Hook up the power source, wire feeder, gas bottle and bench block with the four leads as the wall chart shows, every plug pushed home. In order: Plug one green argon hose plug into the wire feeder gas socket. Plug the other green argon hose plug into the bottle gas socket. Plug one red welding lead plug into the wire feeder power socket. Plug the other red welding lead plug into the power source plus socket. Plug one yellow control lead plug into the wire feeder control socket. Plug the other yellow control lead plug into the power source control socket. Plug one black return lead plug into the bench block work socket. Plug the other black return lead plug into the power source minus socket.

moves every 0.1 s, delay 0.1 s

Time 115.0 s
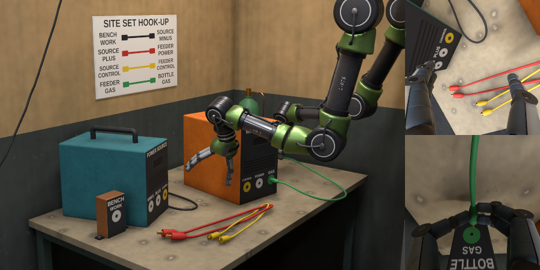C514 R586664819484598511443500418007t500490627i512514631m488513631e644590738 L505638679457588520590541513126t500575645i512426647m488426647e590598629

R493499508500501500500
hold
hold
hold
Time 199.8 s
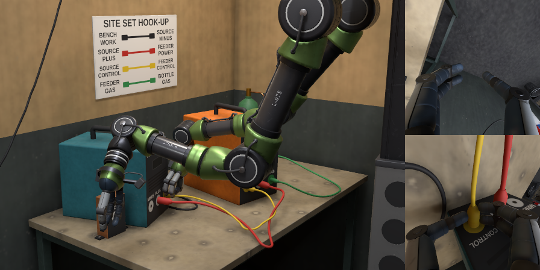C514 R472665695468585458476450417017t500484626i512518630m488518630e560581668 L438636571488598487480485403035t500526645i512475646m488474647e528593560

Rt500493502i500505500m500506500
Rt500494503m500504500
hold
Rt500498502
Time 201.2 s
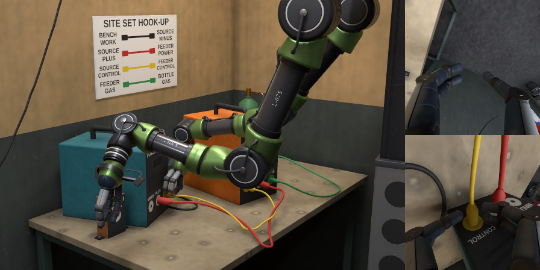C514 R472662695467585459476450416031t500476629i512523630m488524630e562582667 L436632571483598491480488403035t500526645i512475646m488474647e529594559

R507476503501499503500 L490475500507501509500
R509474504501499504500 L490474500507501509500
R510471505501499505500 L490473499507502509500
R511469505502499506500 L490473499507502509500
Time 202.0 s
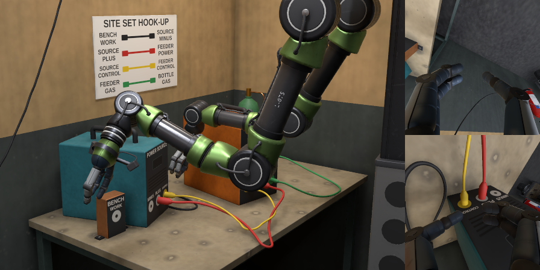C514 R478643698459583461484452414031t500476629i512524630m488524630e575590663 L429615571463593507478499403035t500526645i512475646m488474647e530594557

R518457503504498509500 L492472498507502509500
R519454503504498509500 L492472498507502509500
R520452502505498509500 L492472499507502510500
R521451502505499510500 L492473499506502510500
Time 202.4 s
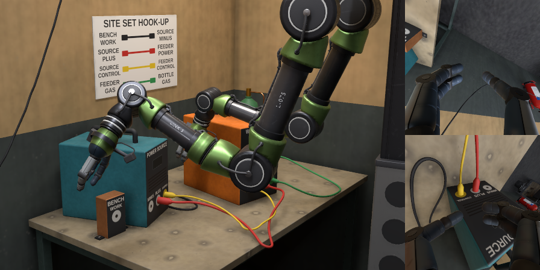C514 R483629699452580465490455411031t500476629i512524630m488524630e583593660 L425606571454587515476504403035t500526645i512475646m488474647e530594556

R522450500506499510500 L493473498506502510500
R522448500506499511500 L494472498506502510500
R522447499506499511500 L494472498506502510500
R522446498506500511500 L494472498506502509500
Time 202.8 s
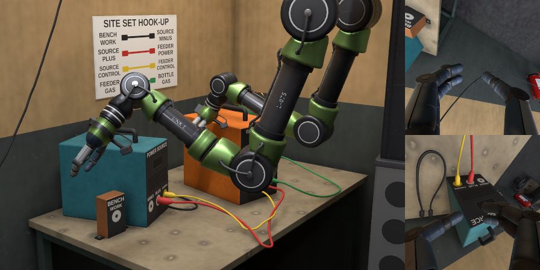C514 R490612700443576470496461408031t500476629i512524630m488524630e589596657 L423597571445580522473508404035t500526645i512475646m488474647e530595554

R521446498506500511500 L494473499506502509500
R520446498506500511500 L495473499506502509500
R519446498507500511500 L495473499506502510500
R518447497507501512500 L495473498506502510500
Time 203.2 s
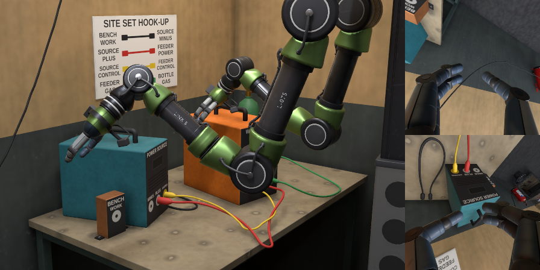C514 R496594700433570475501468405031t500476629i512524630m488524630e593597656 L420588571437572529469511405035t500526645i512475646m488474647e530595554

R517450497506501512500 L496474498506502509500
R514454497505501511500 L497476498506502508500
R511461498504501509500 L497480499505502507500
R507469498504501507500 L498484499503501506500
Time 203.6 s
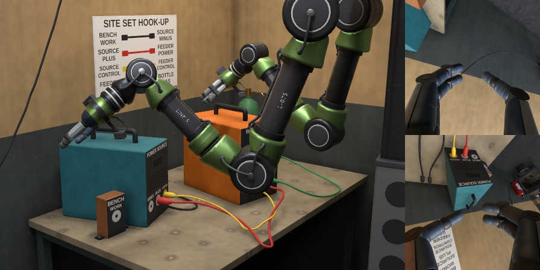C514 R501577699424563481503475403031t500476629i512524630m488524630e595597655 L418579570431564535466515407035t500526645i512475646m488474647e529594553

R505479499503501505500 L499489499502501504500
R503488500
R502494500 L501497499
hold
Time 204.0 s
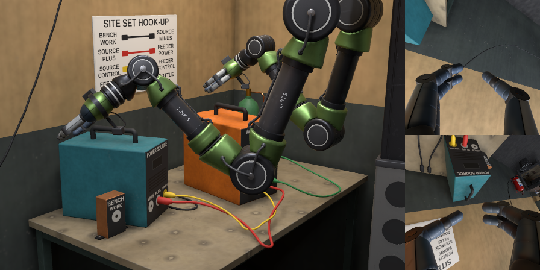C514 R502570699421559484503478402031t500476629i512524630m488524630e594597656 L417576570429560537464515408035t500526645i512475646m488474647e529594552

L501499500
hold
hold
B504494496
B511482489
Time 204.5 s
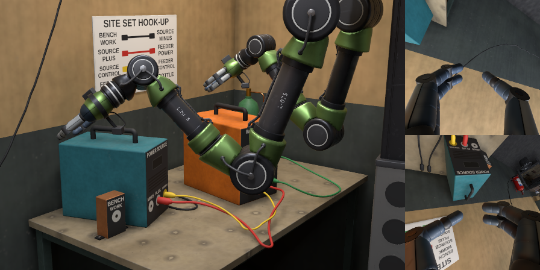C514 R503570699421559485503478402031t500476629i512524630m488524630e594597657 L417576571429560538464516408035t500526645i512475646m488474647e529594554

B519470482
B526460476
B530453471
B532449468
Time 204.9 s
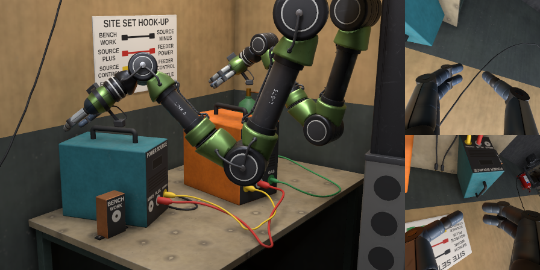C514 R510570726420559490496478402031t500476629i512524630m488524630e598597676 L416576604432560543458515411035t500526645i512475646m488474647e526594578

B531450469
B528454472
B524462476
B518472481
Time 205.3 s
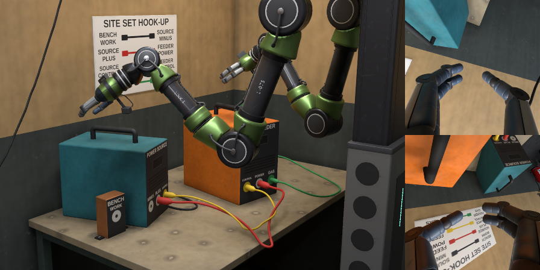C514 R522571758419559497488478403031t500476629i512524630m488524630e605597699 L417576644436560548450515415035t500526645i512475646m488474647e525595608

B511483489
B505492495
B508492494
B517483487
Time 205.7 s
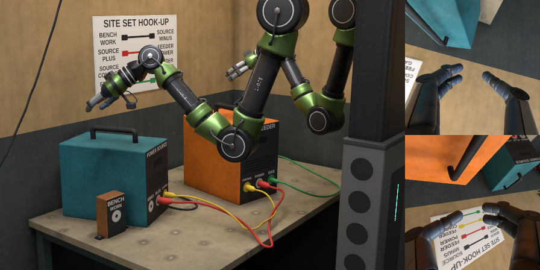C514 R525570765419559499485478403031t500476629i512524630m488524630e607597706 L418576654437560550448515416035t500526645i512475646m488474647e524595617

B527472479
B535463473
B540458469
B541456468
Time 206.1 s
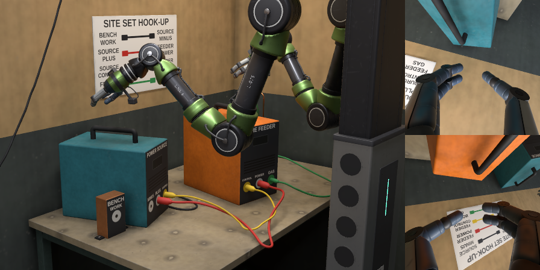C514 R534570792420559505478478405031t500476629i512524630m488524630e611597726 L418576690441560555441515420035t500526645i512475646m488474647e522594643

B538458470
B534464474
B527472479
B517481485
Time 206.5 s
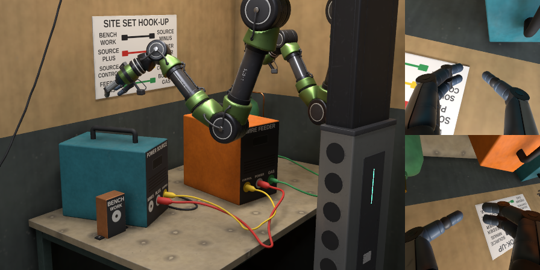C514 R546570819420559511470478407031t500476629i512524630m488524630e617597747 L423576727446560559435515425035t500526645i512475646m488474647e521595671

B507492493
hold
hold
hold
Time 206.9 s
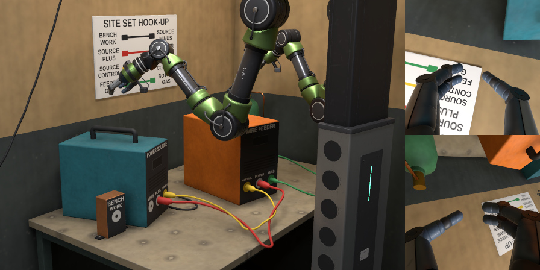C514 R548570821420559513469478407031t500476629i512524630m488524630e619597749 L423576730446560560435515426035t500526645i512475646m488474647e522595675

hold
hold
hold
hold
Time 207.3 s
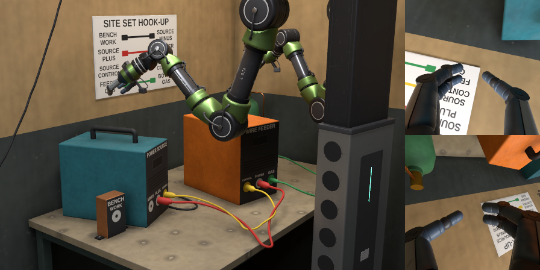C514 R547570822420559513469478407031t500476629i512524630m488524630e618597749 L423576731446560560434515426035t500526645i512475646m488474647e521594675

hold
hold
hold
hold
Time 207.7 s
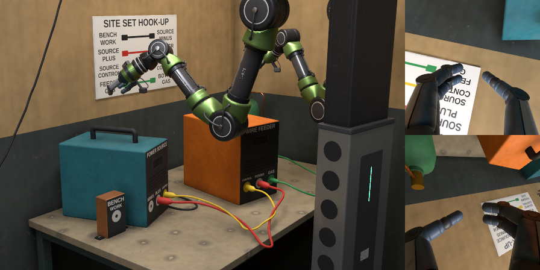C514 R547570821420559513469478407031t500476629i512524630m488524630e618597749 L423576730446560560435515426035t500526645i512475646m488474647e521594675

hold
L501506503499500499500
L501514507498500498500
L501524511496500496500
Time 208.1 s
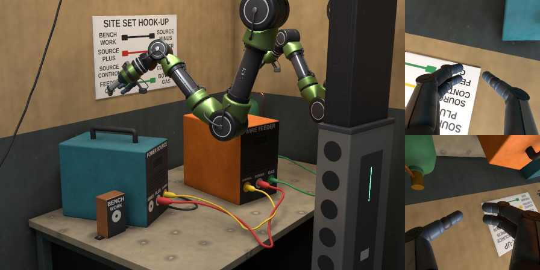C514 R547570822420559513469478407031t500476629i512524630m488524630e618597749 L423578732447561559435515426035t500526645i512475646m488474647e522594675

L500532515495500495500
L500538518495500494500
L501541521495500494500
L502542521494500495500
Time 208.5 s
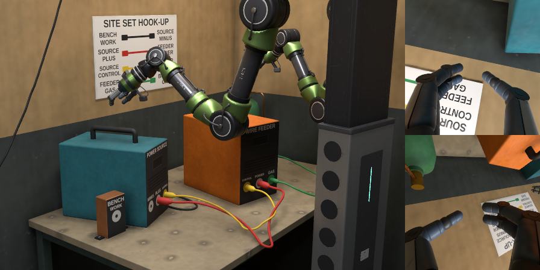C514 R547570822420559513469478407031t500476629i512524630m488524630e618597749 L423590737451567556436515425035t500526645i512475646m488474647e522594677

L502543520494500495500
L503543519494499495500
L503543518494499495500
L504543517494499495500
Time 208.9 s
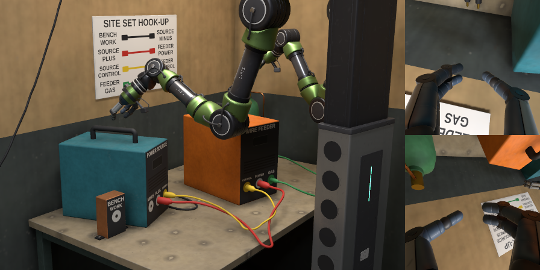C514 R547570822420559513469478407031t500476629i512524630m488524630e618597749 L423605744455574550437513424035t500526645i512475646m488474647e522594679

L505543515494499495500
L505542514494499496500
L505542512494500496500
L506542509494500496500
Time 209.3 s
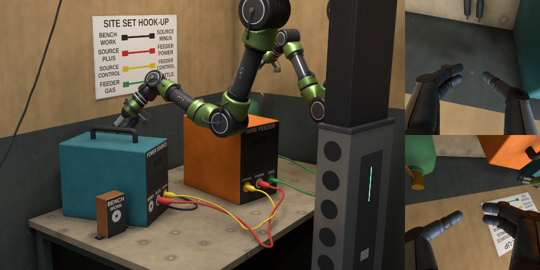C514 R547570822420559513469478407031t500476629i512524630m488524630e618597749 L425619749458579544438511422035t500526645i512475646m488474647e522593682

L506543507495499496500
L506543504495499496500
L505543502496499496500
L505544500497500496500
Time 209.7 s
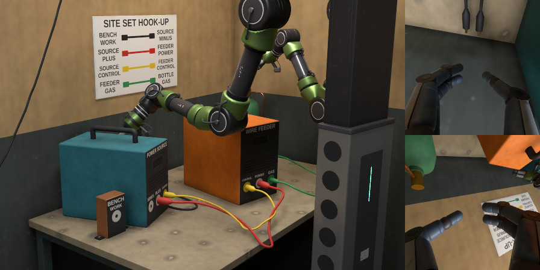C514 R547570822420559513469478407031t500476629i512524630m488524630e618597749 L426634751462584539439509421035t500526645i512475646m488474647e521592684

L505544498498500496500
L505544496499500496500
L505543495
L504540495500500498500
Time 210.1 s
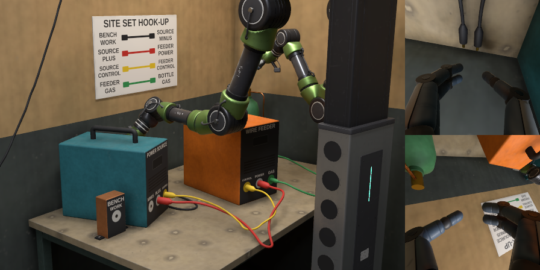C514 R547570822420559513469478407031t500476629i512524630m488524630e618597749 L428649751466586538440511421035t500526645i512475646m488474647e520592684

L504536495500500498500
L503528496
L503521498
L502512499
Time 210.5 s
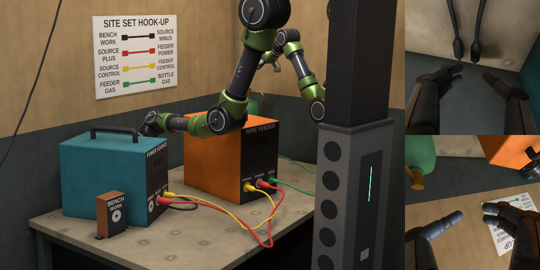C514 R547570822420559513469478407031t500476629i512524630m488524630e618597749 L429660749467587537440512421035t500526645i512475646m488474647e520592685

hold
hold
hold
L500509501
L499518502501501501500
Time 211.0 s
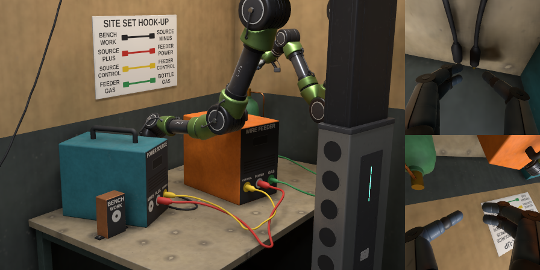C514 R547570822420559513469478407031t500476629i512524630m488524630e618597749 L429662749467587537440512421035t500526645i512475646m488474647e519592685

L498525502
L499525501
L500523500501500501500
L500520500
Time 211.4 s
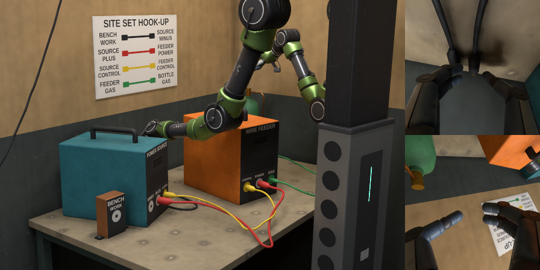C514 R547570822420559513469478407031t500476629i512524630m488524630e618597749 L428670750467586538439512421035t500526645i512475646m488474647e517590687

L501513499
hold
L502504499i500497501
Li500496501
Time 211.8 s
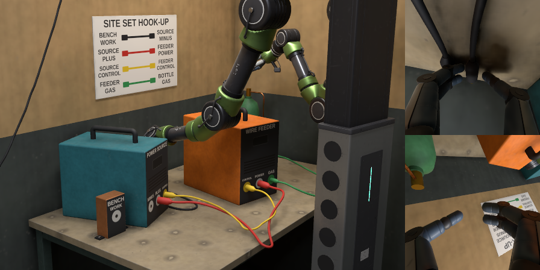C514 R548570821420559513469478407031t500476629i512524630m488524630e618597749 L428673750466585539440512421033t500526645i512478646m488474647e516589688

Li500495501
Li500494501
Li500493502
Li500492502
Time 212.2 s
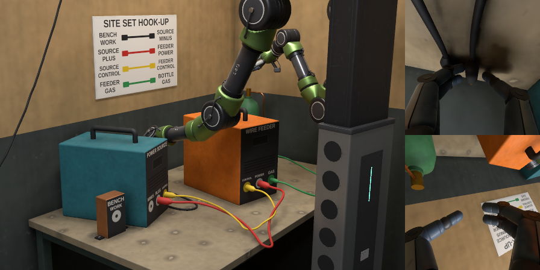C514 R547570822420559513469478407031t500476629i512524630m488524630e618597749 L428673750467586540440513421033t500526645i512478645m488474647e515589688

hold
L502503499i500492502
L501501497
L500499495i500492502
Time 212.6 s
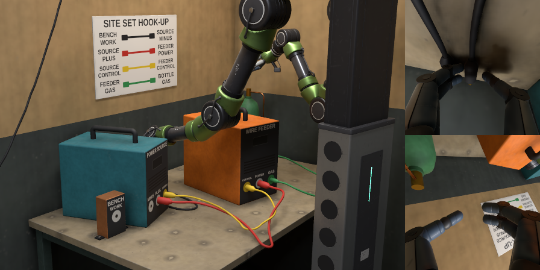C514 R548570821420559513469478407031t500476629i512524630m488524630e618597749 L428673750467586540439513421034t500526645i512476646m488474647e516589688

L499500494
L499501494
L499503495
L500503497i500498500
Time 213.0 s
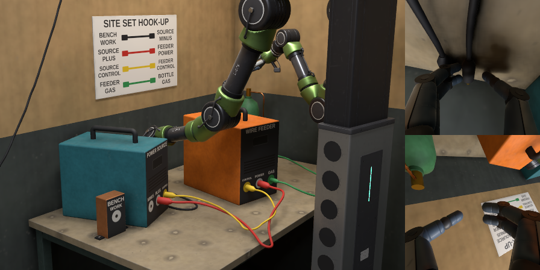C514 R547570822420559513469478407031t500476629i512524630m488524630e618597749 L427673749467586539439512421036t500526645i512471648m488474647e516590687

L501503498i500499500
hold
Li500501500
hold
